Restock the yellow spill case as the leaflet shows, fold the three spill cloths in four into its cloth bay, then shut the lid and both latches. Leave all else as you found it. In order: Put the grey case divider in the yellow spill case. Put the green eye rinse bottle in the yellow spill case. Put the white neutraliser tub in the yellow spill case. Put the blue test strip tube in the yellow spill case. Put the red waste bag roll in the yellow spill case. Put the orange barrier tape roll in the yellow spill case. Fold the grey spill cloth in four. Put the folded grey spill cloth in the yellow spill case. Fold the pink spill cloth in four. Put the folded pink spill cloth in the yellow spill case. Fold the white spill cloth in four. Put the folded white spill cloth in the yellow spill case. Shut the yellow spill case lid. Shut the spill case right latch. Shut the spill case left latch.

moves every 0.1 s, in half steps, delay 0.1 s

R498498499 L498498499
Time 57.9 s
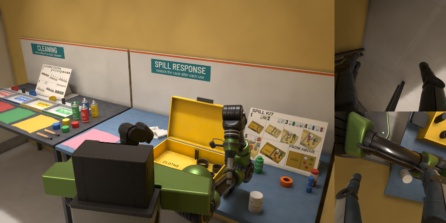C522 R562668501500600500520500598126t500425646i512574647m488574647e585692541 L448824650509588547483548414126t500575645i512426647m488426647e429752555

L496498500
L488498500
L473498502501502498500
L456496503503504499500
L436494504503506499500
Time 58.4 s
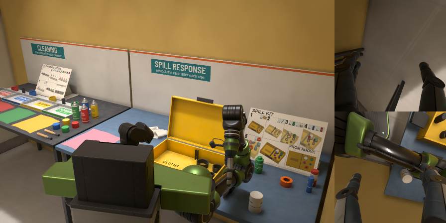C522 R562668501500600500520500598126t500425646i512574647m488574647e585692541 L446824650510588547483548414126t500575645i512426647m488426647e428753555

L416492506503508499500
L397490506503510499500
L381492501503510499500
L372492497503512499500
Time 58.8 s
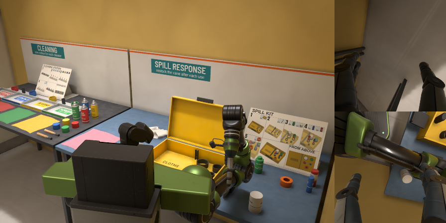C522 R562668501500600500520500598126t500425646i512574647m488574647e585692541 L433823651512587548479549416126t500575645i512426647m488426647e421755554

L369492491503512499500
L366490487504512500500
R499500497 L366490480503510502500
L368490473502510501500
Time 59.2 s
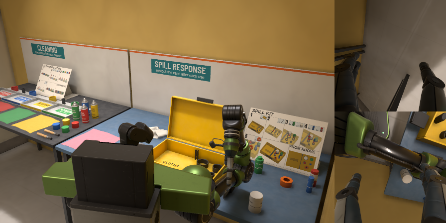C522 R562668501500600500520500598126t500425646i512574647m488574647e585692541 L413822650516586548474551418126t500575645i512426647m488426647e412757551

L370490470502510501500
L371490464501512503500
L373490458501512503500
L376492453501510503500
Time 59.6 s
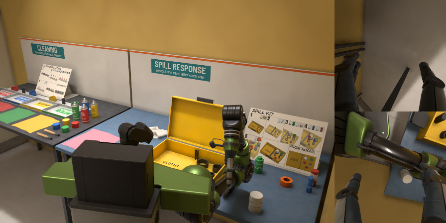C522 R562668501500600500520500598126t500425646i512574647m488574647e585692541 L393820645518586548469551420126t500575645i512426647m488426647e404759547

L377490448501510503500
L380490443501510503500
L381490437499510502500
L388488434498512503500
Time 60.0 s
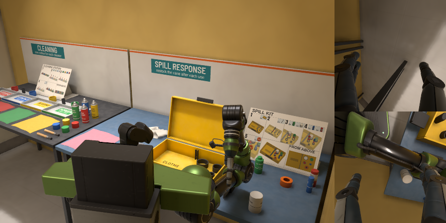C522 R562668501500600500520500598126t500425646i512574647m488574647e585692541 L374819637520586547464551422126t500575645i512426647m488426647e397761543

L391484433498514503500
L396474439498518506500
L402464445499520509500
L407450456500526512500
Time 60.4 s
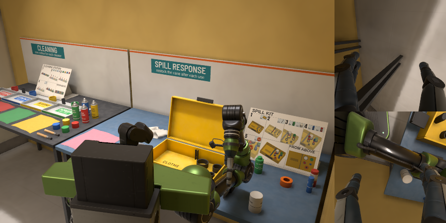C522 R562668501500600500520500598126t500425646i512574647m488574647e585692541 L357816628522587545456550425126t500575645i512426647m488426647e391762539

L414438464499530513500
L418424472499536516500
L421414476498540518500
L422406474496540521500
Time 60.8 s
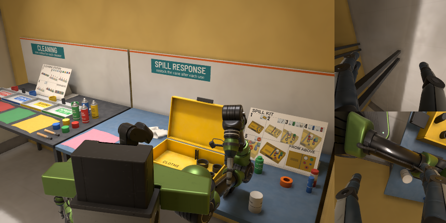C522 R562668501500600500520500598126t500425646i512574647m488574647e585692541 L344807622523588541441546433126t500575645i512426647m488426647e386760538

L421404471493542522500
L421404467493540522500
L422402463491540522500
L423404456489538521500
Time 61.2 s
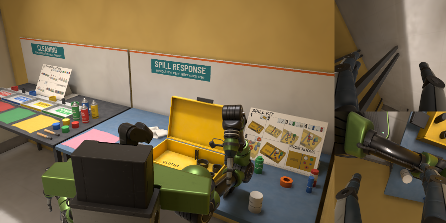C522 R562668501500600500520500598126t500425646i512574647m488574647e585692541 L332793618521592534423537448126t500575645i512426647m488426647e381756540

L424402452486536522500
L425404446483534523500
L426404441482534522500
L431406437482532522500
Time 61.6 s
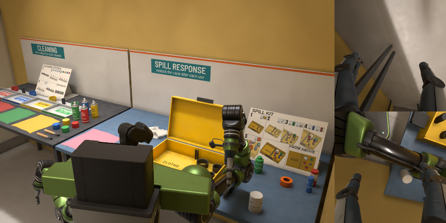C522 R562668501500600500520500598126t500425646i512574647m488574647e585692541 L320778610516596523411524462126t500575645i512426647m488426647e376753542

L430406435480530520500
L437410434480526520500
L441414437479524518500
L450426440480520516500
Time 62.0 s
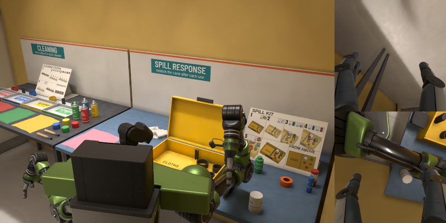C522 R562668501500600500520500598126t500425646i512574647m488574647e585692541 L309764600508599511404510475126t500575645i512426647m488426647e371749542

L458436450483516513500
L469452459486512510500
L479464470491508506500
L488476481495506504500
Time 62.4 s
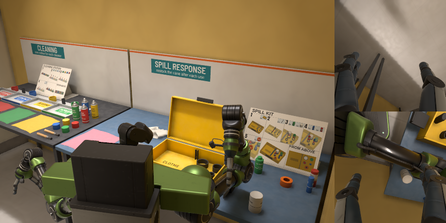C522 R562668501500600500520500598126t500425646i512574647m488574647e585692541 L302755592502600502401502483126t500575645i512426647m488426647e368747542

hold
hold
L499498497
hold
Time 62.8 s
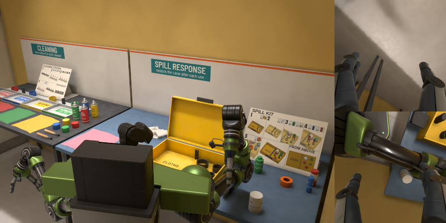C522 R562668501500600500520500598126t500425646i512574647m488574647e585692541 L301753591500600500401500485126t500575645i512426647m488426647e367746542

hold
hold
hold
L501496498
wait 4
R499498497 L501496498
R499492497e496494502 L501492498e502494501
R501486498e497488501 L501484498e502486501
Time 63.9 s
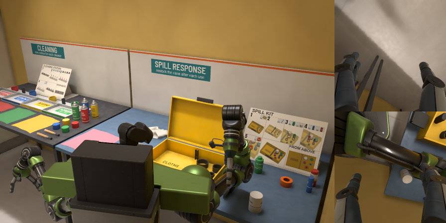C522 R562668501500600500520500598126t500425646i512574647m488574647e585692541 L301752591500600500401500485126t500575645i512426647m488426647e367746542

R501476498e499478502 L501474498e502476501
R502468497e499470502 L500466496e502468501
R502460497e499462502 L500458496e502460501
R502450497e499452502 L499450497e502452501
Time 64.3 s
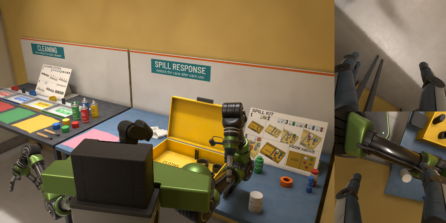C522 R562664501500600500520500598126t500425646i512574647m488574647e585687541 L301749591500600500401500485126t500575645i512426647m488426647e367742542

R501442498e499444502 L501440498e501444503
R501434498e498436503 L501432498e500438504
R499432497e498434503 L501430498e500436504
R500434496e499436502 L501432498e501438503
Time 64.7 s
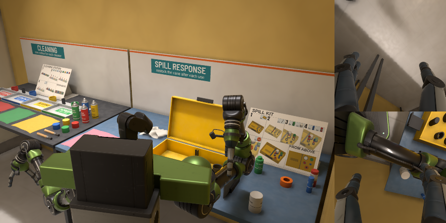C522 R562655501500600500520500598126t500425646i512574647m488574647e585678541 L301740590500600500401500485126t500575645i512426647m488426647e367733543

R500436496e499438502 L501434498e501438503
R502440497e499442502 L501438498e501440503
R501442498e499444502 L501438498e501440503
R501442498e496444502 L501440498e501442503
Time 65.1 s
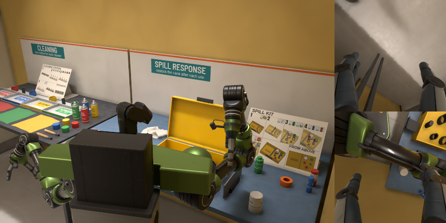C522 R562645501500600500520500598126t500425646i512574647m488574647e585668541 L301730591500600500401500485126t500575645i512426647m488426647e367723543

R501444498e496446502 L501442498e502442501
R501442498e497444501 L501440498e502442501
R502444497e497446501 L501442498e502442501
R502442497e499444502 L501440498e502442501
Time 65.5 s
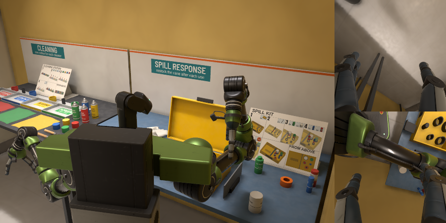C522 R562636501500600500520500598126t500425646i512574647m488574647e585659541 L301721591500600500401500485126t500575645i512426647m488426647e367714543

R502442497e499444502 L501440498e502442501
R501442498e497444501 L499440497e502442501
R501440498e496442502 L499438497e501440503
R501440498e496444502 L499440497e502440501
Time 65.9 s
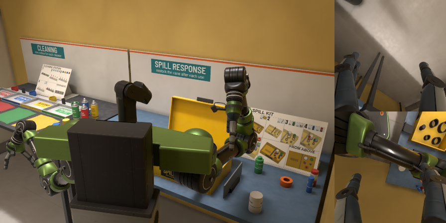C522 R562627501500600500520500598126t500425646i512574647m488574647e585650541 L301712591500600500401500485126t500575645i512426647m488426647e367705543

R500438496e499440502 L501436498e501438503
R500440496e499442502 L501438498e502440501
R500442496e499444502 L501440498e502440501
R502440497e497442501 L501438498e502440501
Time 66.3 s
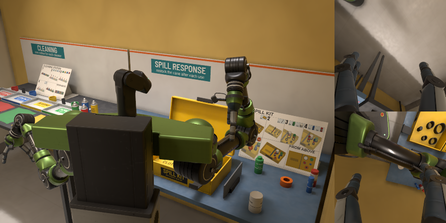C522 R562618501500600500520500598126t500425646i512574647m488574647e585641541 L301703591500600500401500485126t500575645i512426647m488426647e366696543

R502440497e497444501 L501438498e502440501
R501442498e497444501 L501440498e502440501
R501440498e496442502 L502438497e502440501
R501438498e496442502 L502436497e502440501
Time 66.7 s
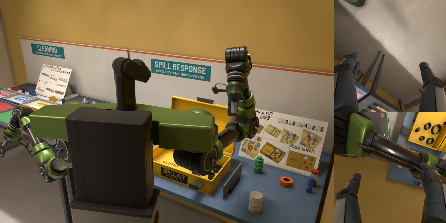C522 R562609501500600500520500598126t500425646i512574647m488574647e585632541 L301694591500600500401500485126t500575645i512426647m488426647e367687543

R502440497e497442501 L501438498e502440501
R502440497e499442502 L501438498e501440503
R502444497e499446502 L501442498e502442501
R502444497e497446501 L501440498e502442501
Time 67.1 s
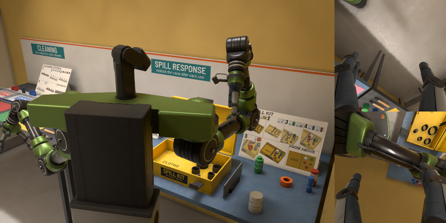C522 R562599501500600500520500598126t500425646i512574647m488574647e585623541 L301684591500600500401500485126t500575645i512426647m488426647e367678543

R502442497e496446502 L499442497e502442501
R500440496e496442502 L499438497e501440503
R500440496e496442502 L500440496e502442501
R500440496e496442502 L502438497e502440501
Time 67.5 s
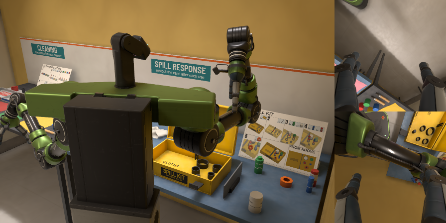C522 R562591501500600500520500598126t500425646i512574647m488574647e585614541 L301675591500600500401500485126t500575645i512426647m488426647e367669543

R501440498e496442502 L502438497e502440501
R501442498e496444502 L501438498e502440501
R502440497e496444502 L501438498e501440503
R502442497e499444502 L501440498e501440503
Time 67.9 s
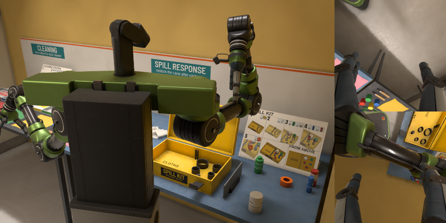C522 R562581501500600500520500598126t500425646i512574647m488574647e585605541 L301666591500600500401500485126t500575645i512426647m488426647e367660543

R502442497e499444502 L501440498e502442501
R502446497e497450501 L502444497e503444499
R502454497e496456502 L502452497e504446498
R502462497e496464502 L502460497e504454498
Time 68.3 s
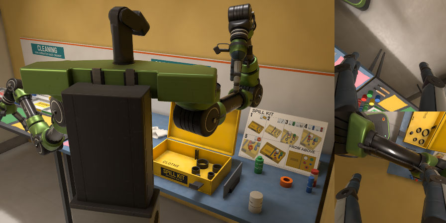C522 R562573501500600500520500598126t500425646i512574647m488574647e585596541 L301657591500600500401500485126t500575645i512426647m488426647e367651542

R502470497 L501468498e503464499
R502478497 L501478498e502476501
hold
hold
